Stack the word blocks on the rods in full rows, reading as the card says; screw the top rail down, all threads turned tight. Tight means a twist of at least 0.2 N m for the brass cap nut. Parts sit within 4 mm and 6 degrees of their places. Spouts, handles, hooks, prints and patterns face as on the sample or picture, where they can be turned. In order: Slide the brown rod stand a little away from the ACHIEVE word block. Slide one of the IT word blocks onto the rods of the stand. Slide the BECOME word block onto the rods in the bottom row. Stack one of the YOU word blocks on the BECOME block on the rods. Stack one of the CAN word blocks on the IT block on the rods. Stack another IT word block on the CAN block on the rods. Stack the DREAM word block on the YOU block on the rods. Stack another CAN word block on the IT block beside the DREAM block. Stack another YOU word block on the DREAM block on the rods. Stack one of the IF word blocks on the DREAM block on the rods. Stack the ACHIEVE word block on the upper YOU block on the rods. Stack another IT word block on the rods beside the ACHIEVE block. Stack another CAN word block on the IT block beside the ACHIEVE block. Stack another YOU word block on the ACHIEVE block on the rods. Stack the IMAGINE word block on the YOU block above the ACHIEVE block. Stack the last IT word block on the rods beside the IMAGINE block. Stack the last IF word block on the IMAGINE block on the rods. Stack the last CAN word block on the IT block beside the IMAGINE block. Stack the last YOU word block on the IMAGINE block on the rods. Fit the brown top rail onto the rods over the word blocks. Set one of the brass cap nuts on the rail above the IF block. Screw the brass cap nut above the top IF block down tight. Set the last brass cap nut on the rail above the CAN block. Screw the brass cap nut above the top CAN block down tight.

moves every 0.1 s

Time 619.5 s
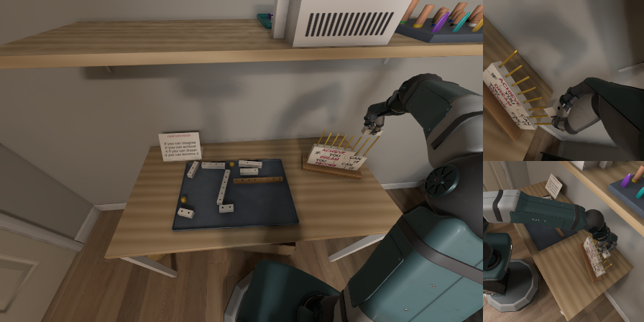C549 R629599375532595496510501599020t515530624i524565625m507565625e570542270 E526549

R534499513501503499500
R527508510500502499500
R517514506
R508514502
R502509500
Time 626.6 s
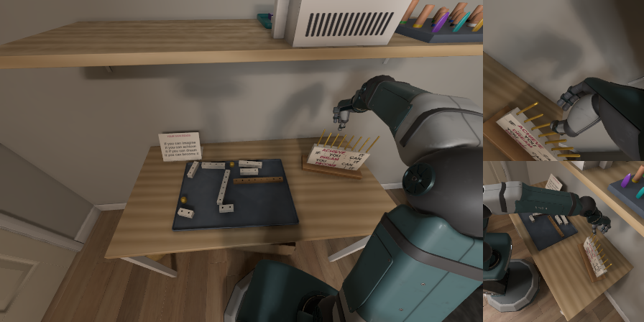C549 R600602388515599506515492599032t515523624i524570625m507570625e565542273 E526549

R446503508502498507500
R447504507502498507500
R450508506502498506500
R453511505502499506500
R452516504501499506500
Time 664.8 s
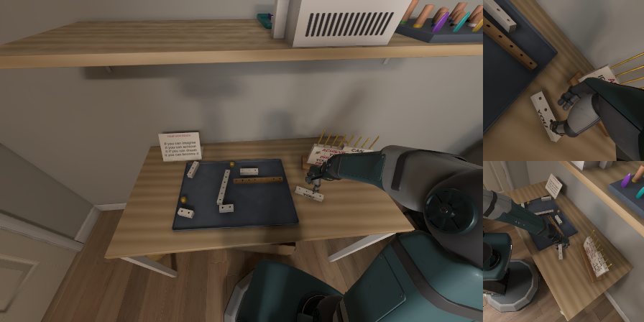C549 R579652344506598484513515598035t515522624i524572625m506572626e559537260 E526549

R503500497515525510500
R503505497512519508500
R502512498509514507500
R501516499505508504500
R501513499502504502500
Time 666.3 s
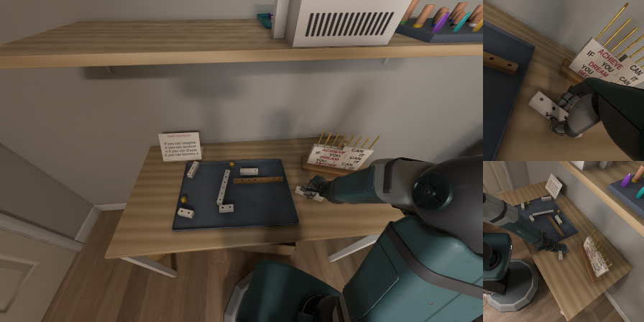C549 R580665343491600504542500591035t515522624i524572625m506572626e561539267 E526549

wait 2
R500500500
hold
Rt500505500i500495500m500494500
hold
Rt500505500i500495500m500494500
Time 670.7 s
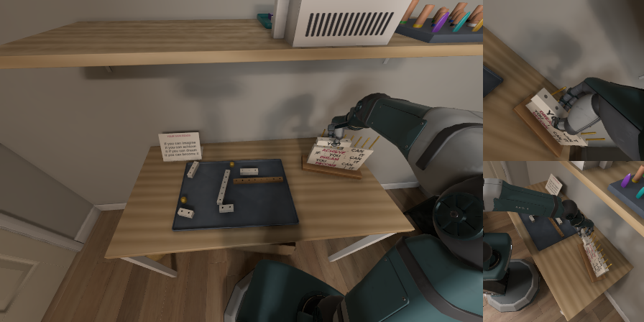C549 R594607371514599499513499599020t515529624i523564626m506563626e559537259 E526549

R517470529500503501500
R517474529
R516481527501502500500
R514494524501502500500
R513507521
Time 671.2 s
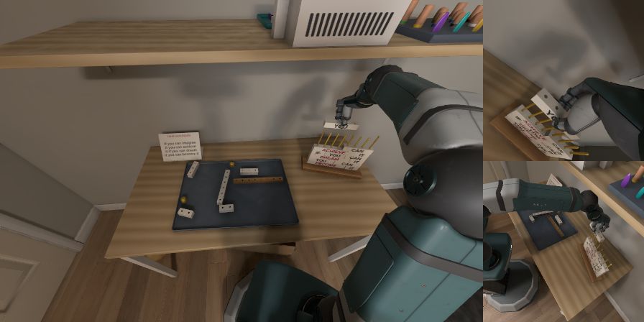C549 R602598385513599498517499599020t515529624i523564626m506563626e564542272 E526549

R509514514
R504514507501501500500
R501509501
R501505500
hold
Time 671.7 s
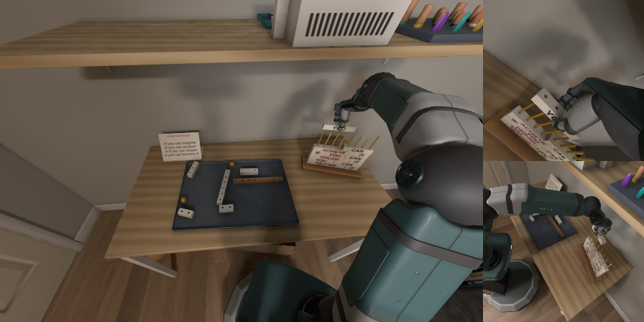C549 R604603388513599499518499598020t515529624i523564626m506563626e566544276 E526549

hold
hold
R500501500500499499500
R499503501501499499500i500494498m500494498
R499504501501499499500
R500505500
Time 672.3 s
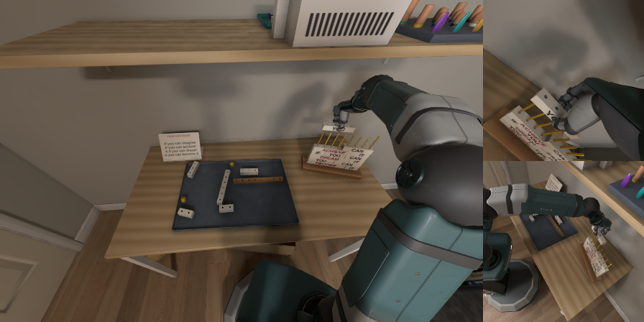C549 R604605388514599500517498599020t514529624i524563625m506563626e566544276 E526549

R500506500
R500506500
R500505500
R500505500
R500506500
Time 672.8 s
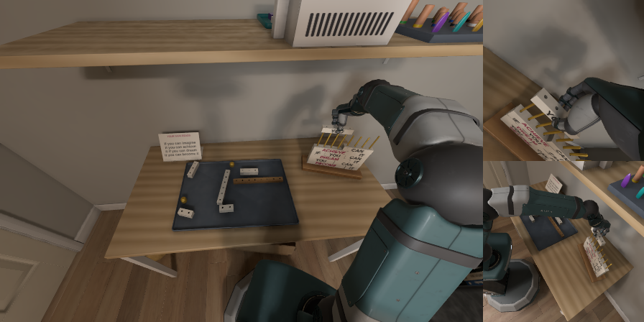C549 R604608388514599500517498599020t514529624i524563625m506563626e566544276 E526549

R500506500
R500505500
R500505500
R500505500
R500504500
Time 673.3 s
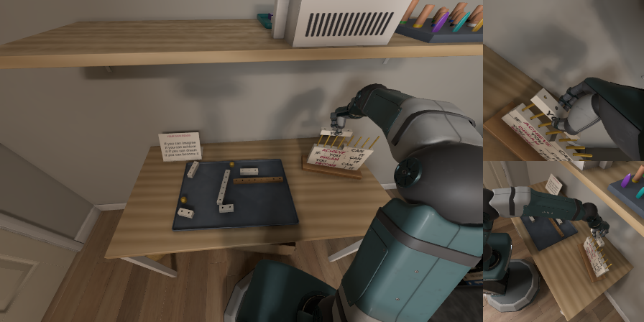C549 R604611388514599500517498599020t514529624i524563625m506563626e566545277 E526549

R500504500
R500504500
hold
R500501500
hold
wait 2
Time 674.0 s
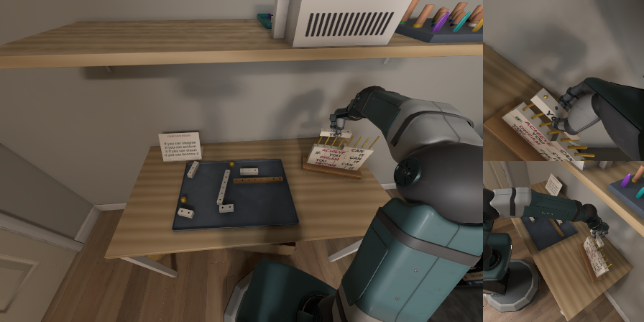C549 R604612388514599500517498599020t514529624i524563625m506563626e566545277 E526549

R499505500t502511497
R499512500
R499520500
R500524500
R499526500
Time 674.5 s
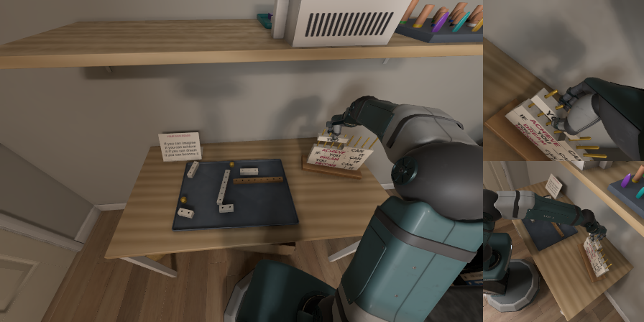C549 R604619388514599500517498599020t515529624i524563625m506563626e567545278 E526549

R499525500
R499522500
R499517500
R499512500
R500507500
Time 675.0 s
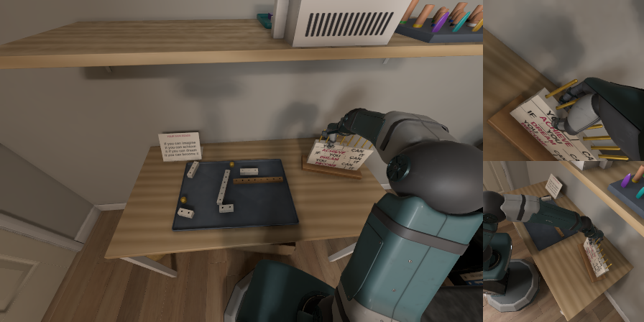C549 R604630388514599500517498599020t515528624i524563625m506563626e568547281 E526549

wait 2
Rt502508499i499496499m500496499
R500499500t501503500i500499500m500499500
Rt500499500i500501500m500501500
Rt500497500i500503500m500503500
Rt500495500i500505500m500505500
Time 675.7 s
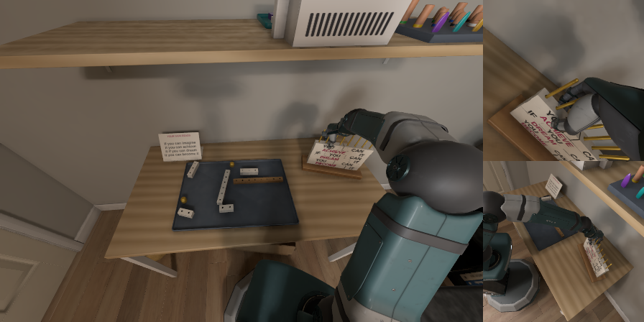C549 R604630388514599500517498599023t514527625i524565625m506564626e568547281 E526549

Rt500493500i500507500m500508499
Rt500497500i500505500m500506499
hold
R500499500t501500500
R500492500
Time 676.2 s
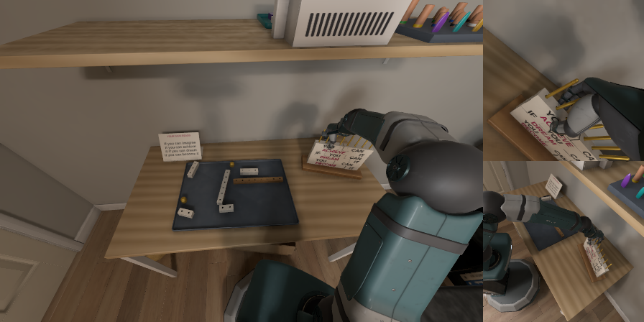C549 R604630388514599500517498599035t515522625i524571625m506572625e568547281 E526549

R499481500
R499467500
R500457500
R500455500
R499459500500499500500
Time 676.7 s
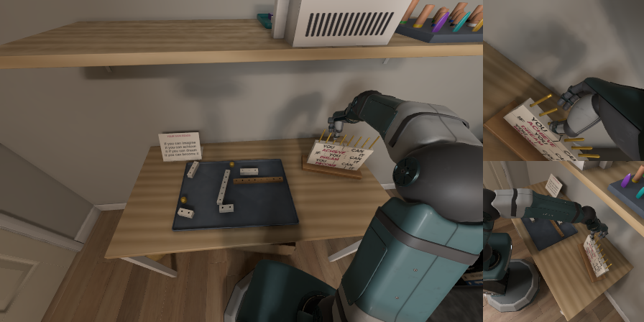C549 R603613388514599500517498599035t515522625i524571625m506572625e566545277 E526549

R493466499500498499500
R486473498500495498500
R472485496500492497500
R460497495500488496500
R452504494500486495500
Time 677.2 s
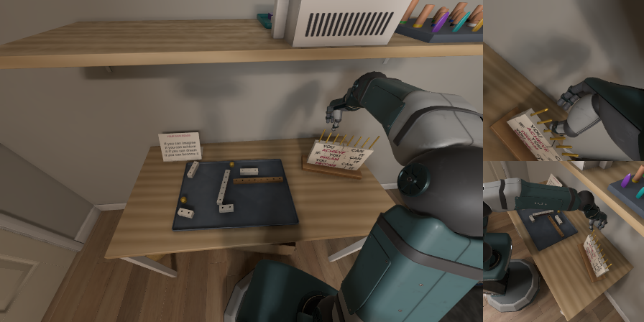C549 R595602387517599502508497600035t515522625i524571625m506572625e562541272 E526549

R450507493500485495500
R450512492501485495500
R450517491501484495500
R449521490501484495500
R449522489501484495500
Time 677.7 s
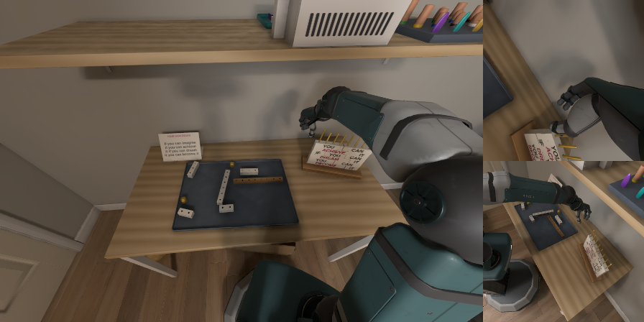C549 R571607383526596509480496598035t515522625i524571625m506572625e555538265 E526549

R449523488501484495500
R449523487501484495500
R448524487501484495500
R449523486502483495500
R449523485502483495500
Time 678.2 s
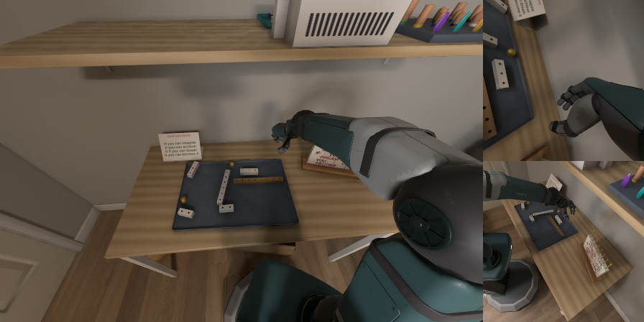C549 R543621377532593521449498586035t515522625i524571625m506572625e550537262 E526549

R449523483502483495500
R450524483502483495500
R450523482503483495500
R451523481503483496500
R451523480503483496500
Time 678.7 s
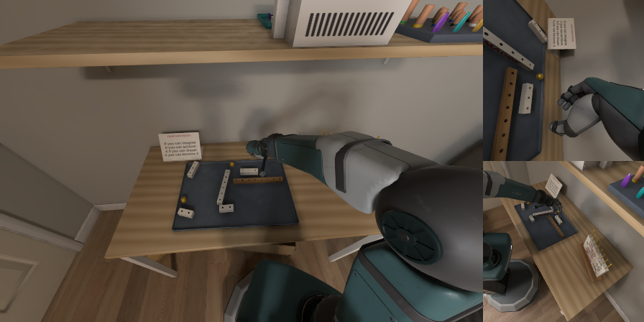C549 R518632369532588535426500567035t515522625i524571625m506572625e545537262 E526549

R451524480503483496500
R452524479504483496500
R452524478504483496500
R453524478504483496500
R456523479504484496500
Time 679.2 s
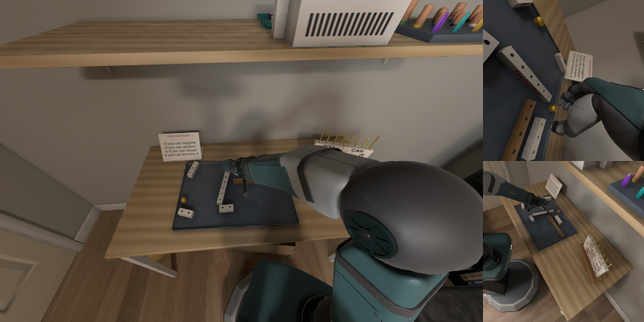C549 R494645359527582550409504541035t515522625i524571625m506572625e538540265 E526549

R461521480504486496500
R471519484503489498500
R479518489502493499500
R488515493501496499500
R494511496
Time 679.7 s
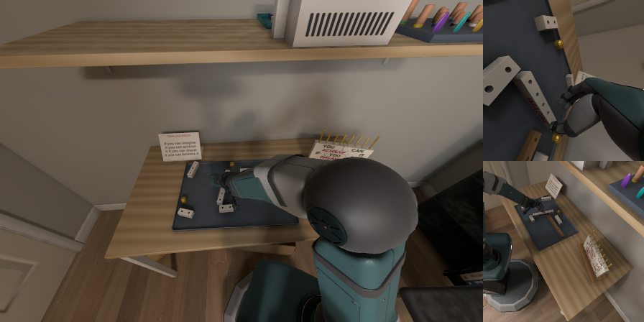C549 R481655353521578558404507525035t515522625i524571625m506572625e531543269 E526549

R498506498
hold
hold
hold
R500505500500500500500
R499511500
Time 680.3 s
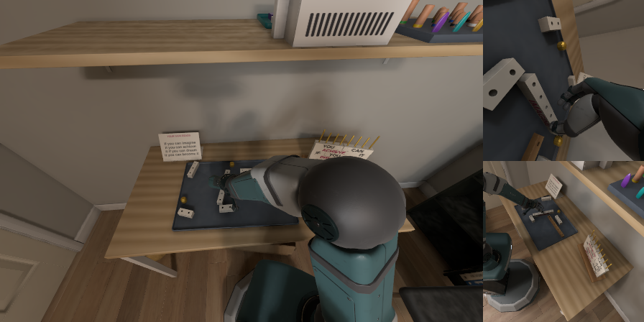C549 R480657352521579558403507525035t515522625i524571625m506572625e529544271 E526549

R499514500
R500514500
R500512500
R500512500
R500508500
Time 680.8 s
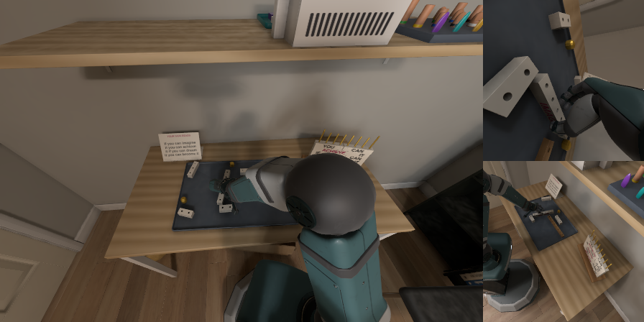C549 R480664353521579558403507525035t515522625i524571625m506572625e527547275 E526549

R500506500
hold
Ri500501500
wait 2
Rt500506500i500497501m500495500
hold
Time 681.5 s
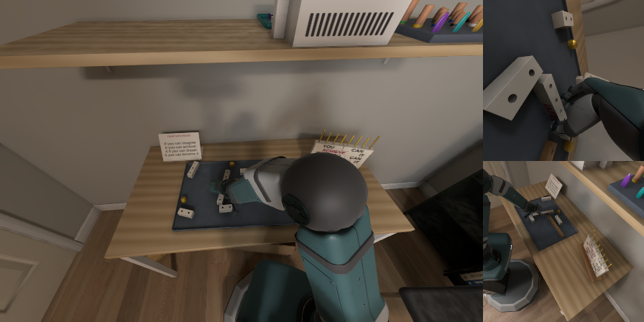C549 R479665353520579558403507525033t515523625i524570625m506571625e526547276 E526549

Ri500496500m500495500
Rt500505500i500493500m500495500
Rt500505500m500495500
Rt500502500i500494500m500498500
Rt500503499i500498499
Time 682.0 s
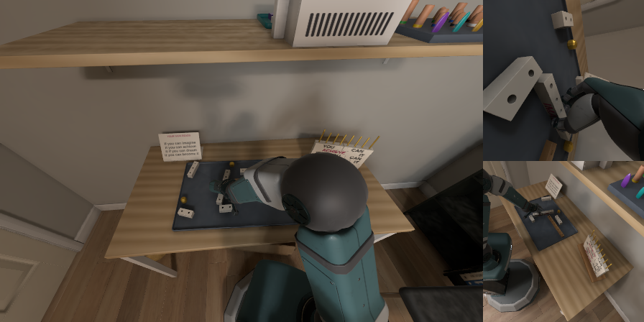C549 R479665353520579559403507525022t515528625i523565626m506565626e526547276 E526549

Rt500507498i500497499m500497499
Rt501512497i500496498m500496498
Rt501512497i500495499m500495498
Ri500494498m500494498
hold
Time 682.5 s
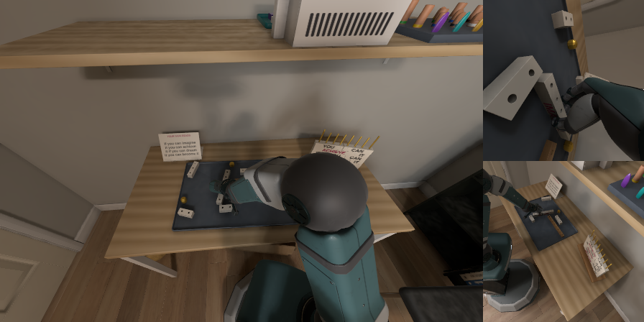C549 R479665353520579558403507525020t515529624i524564626m507564625e526547276 E526549

hold
R502492500
R504482500500501500500
R513475502500503500500t501510497i499495499m499495498
R524474504500506501500t501508498i499496499m499496498
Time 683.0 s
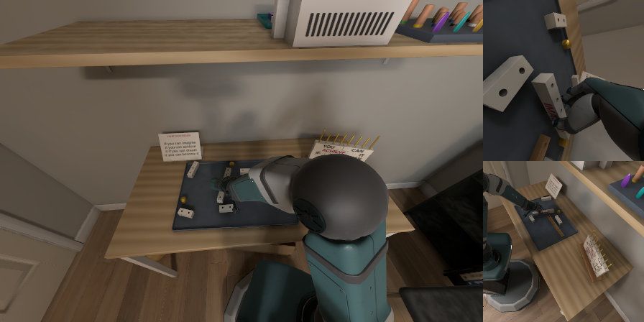C549 R481660353521579558404506526020t515529625i524563625m507564625e529544272 E526549

R535479506499508501500t501509498
R542485508499510501500t501510497i499494498m500495498
R548492508499511501500t501512497
R553496508499513501500
R557499507499514501500i499494499
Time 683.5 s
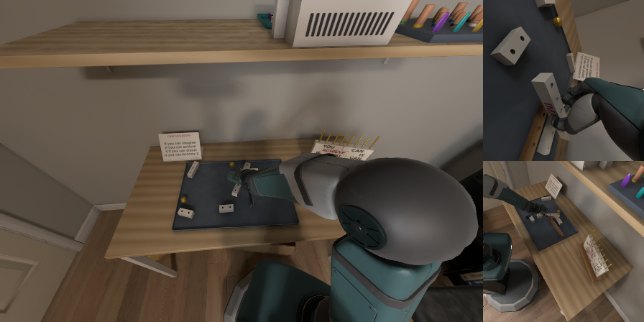C549 R504652356530580552410505543020t516529624i524564625m507564625e539540266 E526549

R558499507500514501500t501511497
R558501505500514501500
R559502504500515501500
R559502503500515501500
R560502502500515501500
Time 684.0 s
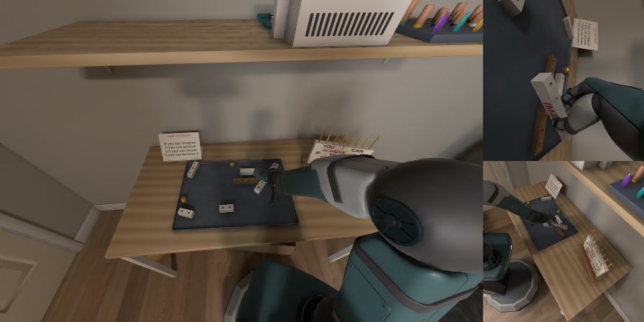C549 R533653357539581543424503565020t516529624i524564626m507564625e547538265 E526549

R560502501500515501500
R560503500500516501500
R560503499500516501500
R560502498500516501500
R558502496500515501500
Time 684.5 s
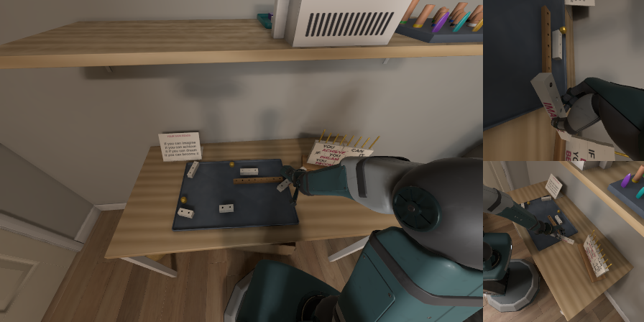C549 R562654356547583530444501583020t516529624i524564626m507564625e554538265 E526549

R556503495500514501500
R547507496500512501500
R537512497500509501500
R523518498500506500500
R511521498
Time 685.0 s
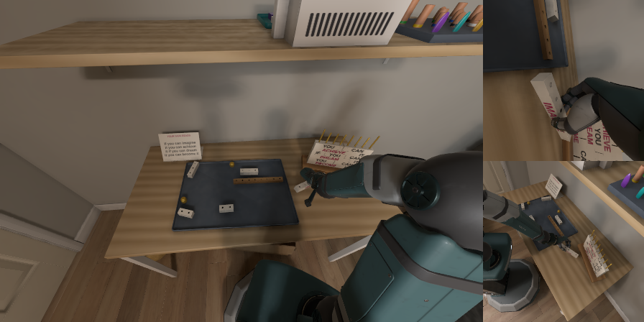C549 R583659354550584521461500592020t516529624i524564626m507564625e560540269 E526549

R504517499t501509498
R502512499t501508499i499495499m500496499
R501508500t501508498
R500507500
hold
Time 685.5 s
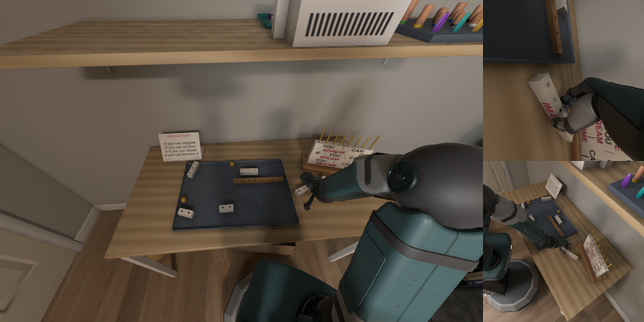C549 R584666354551584521462500592020t516529625i524564626m507564625e561543275 E526549

hold
Rt501509498i499495498
Rt501510498i499494498m499495498
R500501500500501501500t501508498i500496498m499496498
R500500500499504504500t501503500i500499500m500499500
R501499501497507508500t500499500i500501500m501501500
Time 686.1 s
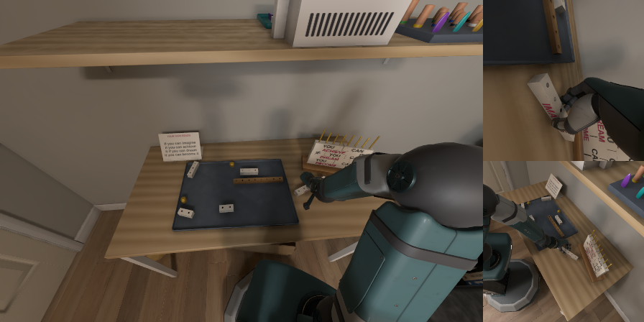C549 R584666354548586518465500594021t515529625i524564626m507565626e561543275 E526549

R502499502496511512500t501497500i500503500m501503500
R502499502496515514500
R502499502497517515500
R503498502498518516500
R503499501498518515500
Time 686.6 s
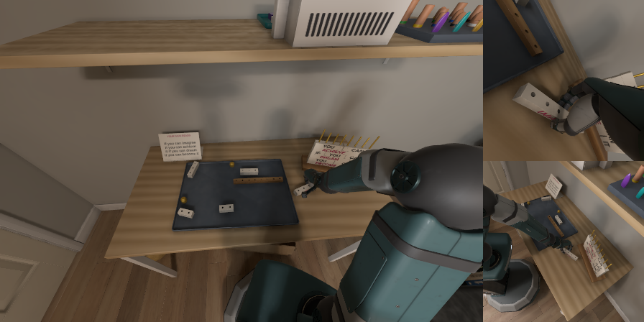C549 R584666354527596503493499600027t515526625i524567626m507568625e562543275 E526549

R503499501499518514500
R503499500500516512500
R502499500501513510500m499499500
R502500500501511508500
R502500500501510506500
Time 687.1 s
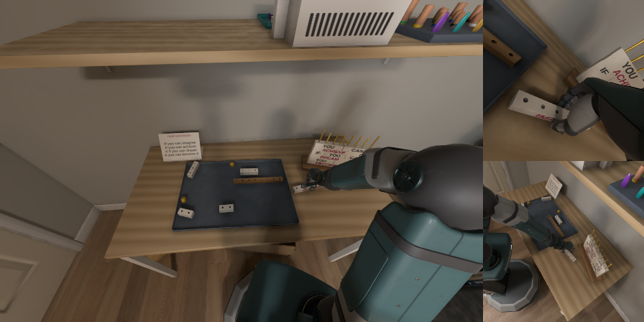C549 R584666354508600499518500598028t515525625i524567626m507569626e563543275 E526549

R502500500501506504500m500498500
Rt500502499
hold
hold
hold
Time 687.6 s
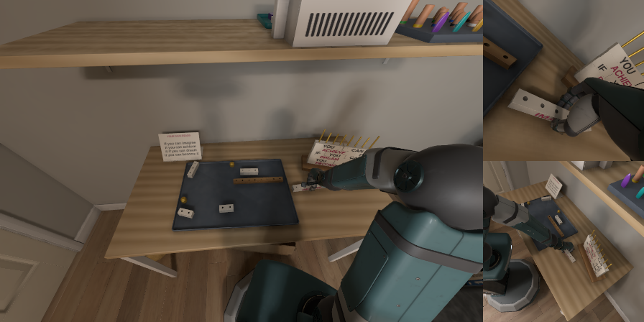C549 R584666354506600499521500598027t515525624i524567626m507568626e563543275 E526549

Rt499500500i500496500m500498499
Rt500499500i500495500
Ri500494500
Ri500494500m500499500
Ri500494500
